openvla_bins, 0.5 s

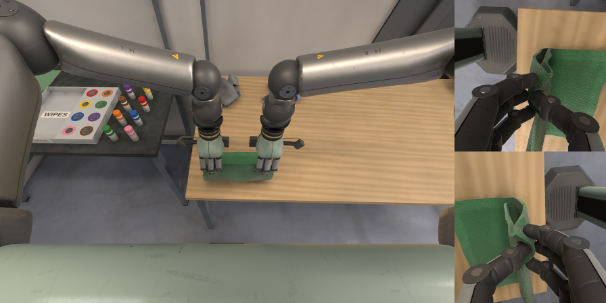R 121 50 617, -1 67 74, -2 74 -67, 3, tips 0 -9 144, 23 1 145, 0 12 148, -23 0 146. L -48 49 617, 0 67 74, 3 -74 67, 1, tips 0 10 144, 23 1 144, 0 -9 147, -23 1 145. Base. Head 0 57. Camera 1497, 0 -54 -84

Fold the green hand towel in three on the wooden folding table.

128 139 129 123 128 128 0 128 128 128 128 128 128 128 128 128 128 128 128 128 139 128 122 128 128 0 128 128 128 128 128 128 128 128 128 128 128 128 128 128 128 128 128
